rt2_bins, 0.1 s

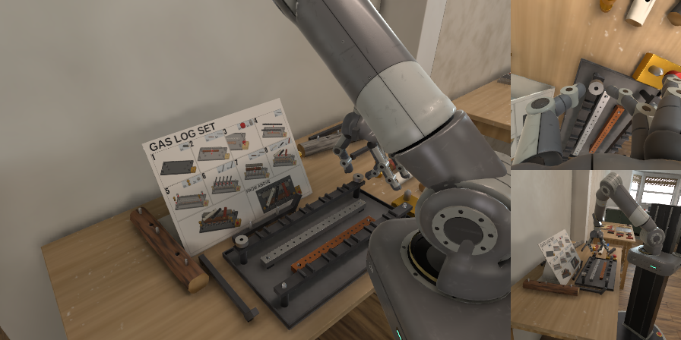R 48 -466 101, -1 0 -100, -78 62 1, 36, tips 0 -31 175, 30 115 165, 0 29 178, -30 112 168. Base. Camera 347 351 644, -1 -84 -54, -100 5 -6

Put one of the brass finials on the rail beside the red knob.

0 127 123 133 128 128 150 190 128 128 128 128 129 127 128 128 128 128 129 127 128 128 128
